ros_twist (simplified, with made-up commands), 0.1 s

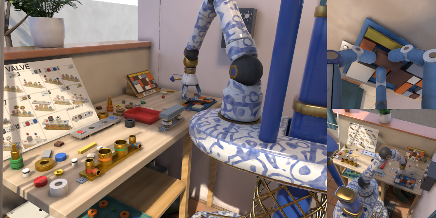R 387 -265 813, 0 0 -100, -2 -100 0, 24, tips 0 -19 132, 18 10 132, -18 9 132. Base. Camera -123 893 1193, 47 -82 -32, -86 -50 3

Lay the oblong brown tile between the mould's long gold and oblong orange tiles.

twist: {linear: {x: 0.000, y: 0.009, z: -0.043}, angular: {x: 0.00, y: 0.00, z: 0.00}}
gripper: {position: 0.009}
thumb: {thumb_x: 0.000, thumb_y: 0.000, thumb_z: 0.000}
index: {index_x: 0.000, index_y: 0.000, index_z: 0.000}
middle: {middle_x: 0.000, middle_y: 0.000, middle_z: 0.000}
cmd_vel: {linear: {x: 0.000, y: 0.000}, angular: {z: 0.00}}
